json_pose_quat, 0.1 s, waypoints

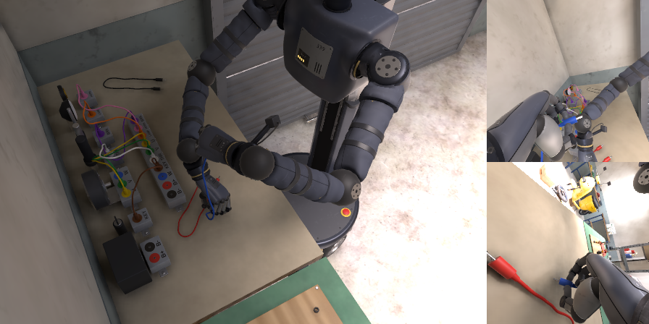R 572 73 17, 41 21 -89, -44 90 0, 1, tips 17 34 106, 19 57 107, 7 43 69, -10 40 61, -21 40 55. L 542 69 348, -23 -43 -87, -34 87 -34, 1, tips 18 -34 106, 18 -56 108, 7 -45 62, -10 -43 56, -22 -42 51. Base. Camera 917 617 1214, -37 -43 -82, -76 65 0
{"right": {"position": [0.572, 0.073, 0.017], "rotation": [0.228, -0.221, 0.947, 0.055], "gripper": 0.001, "thumb": [0.017, 0.034, 0.106], "index": [0.019, 0.057, 0.107], "middle": [0.007, 0.043, 0.069], "ring": [-0.010, 0.040, 0.061], "little": [-0.021, 0.040, 0.055]}, "left": {"position": [0.542, 0.069, 0.348], "rotation": [0.150, 0.148, -0.956, 0.202], "gripper": 0.001, "thumb": [0.018, -0.034, 0.106], "index": [0.018, -0.056, 0.108], "middle": [0.007, -0.045, 0.062], "ring": [-0.010, -0.043, 0.056], "little": [-0.022, -0.042, 0.051]}, "base": [0.000, 0.000, 0.000]}

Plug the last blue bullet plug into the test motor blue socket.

{"right": {"gripper": 0.000, "thumb": [0.019, 0.041, 0.102], "index": [0.020, 0.049, 0.103], "middle": [0.007, 0.043, 0.066], "ring": [-0.010, 0.040, 0.059], "little": [-0.021, 0.041, 0.054]}, "left": {"position": [0.541, 0.069, 0.348], "rotation": [0.153, 0.151, -0.956, 0.202], "gripper": 0.000, "thumb": [0.018, -0.041, 0.103], "index": [0.020, -0.049, 0.104], "ring": [-0.011, -0.042, 0.056]}}
